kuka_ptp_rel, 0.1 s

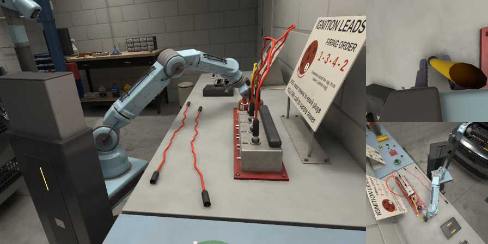R joints 50 46 24 67 -54 45 49, 631 -473 41, 38 -47 -80, -91 -37 -22, 29. Torso joints 300. Base. Camera -602 -761 409, 81 46 -37, 46 -88 -9

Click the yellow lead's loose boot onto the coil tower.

PTP_REL {A1 -0.05, A2 0.08, A3 -0.03, A4 -0.08, A5 -0.01, A6 -0.01, A7 0.02}
